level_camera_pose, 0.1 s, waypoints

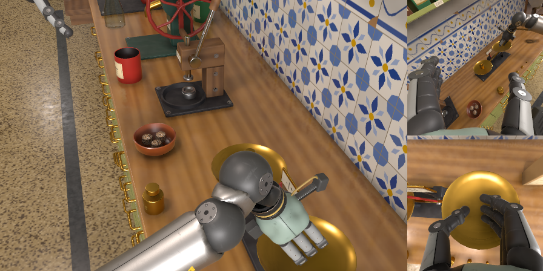R 176 626 511, 50 84 22, 39 1 -92, 19, tips 0 -19 145, 23 18 146, 0 17 146, -23 18 147. L -238 321 853, 91 34 -25, -39 41 -83, 126, tips 0 76 145, 23 -74 147, 0 -74 147, -23 -74 147. Camera 810, 0 61 79, 100 0 0
R544657378550584522539501408019t500500500i500500500m500500500r500500500 L441580463591534475461541417126t500500500i500500500m500500500r500500500

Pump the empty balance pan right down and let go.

R544660378550584522539501408020m500501500 L440580463591534475461541417126
